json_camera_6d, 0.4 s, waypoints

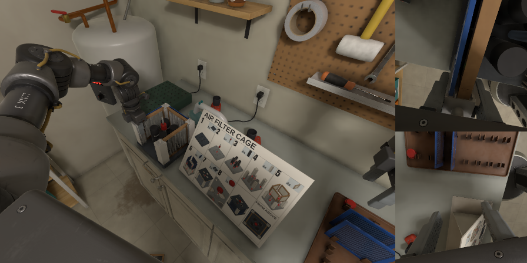R 390 128 407, 0 69 72, -42 66 -63, 60. L -270 -11 846, 0 70 72, 72 50 -48, 36. Base. Head 25 46. Camera 1589, 0 -70 -72
{"right": {"position": [0.390, 0.128, 0.407], "rotation": [0.909, 0.301, -0.288, -0.416, 0.655, -0.630], "gripper": 0.060}, "left": {"position": [-0.270, -0.011, 0.846], "rotation": [0.691, -0.515, 0.507, 0.723, 0.496, -0.481], "gripper": 0.036}, "base": [0.000, 0.000, 0.000], "head": [0.430, 0.801]}

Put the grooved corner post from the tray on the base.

{"right": {"position": [0.390, 0.128, 0.407], "rotation": [0.909, 0.301, -0.288, -0.416, 0.655, -0.631], "gripper": 0.060}, "left": {"position": [-0.270, -0.011, 0.846], "rotation": [0.692, -0.515, 0.506, 0.722, 0.497, -0.481], "gripper": 0.052}, "base": [0.000, 0.000, 0.000], "head": [0.429, 0.803]}
